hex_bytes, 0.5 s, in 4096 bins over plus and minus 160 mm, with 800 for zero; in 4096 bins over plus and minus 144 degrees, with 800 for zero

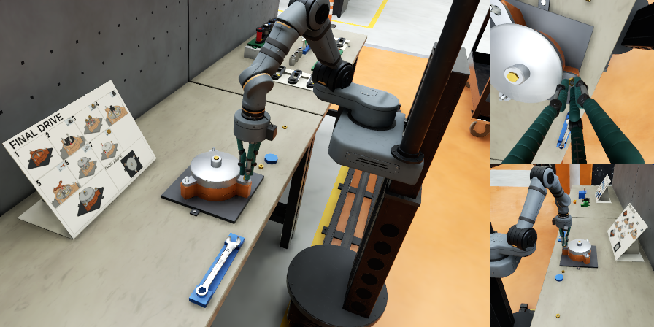R 60 718 951, 0 100 -1, 82 0 58, 14. Base. Camera 818, 4 58 81, 100 -8 0

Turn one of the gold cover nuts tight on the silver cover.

8058078717FF8007EBE44800800800
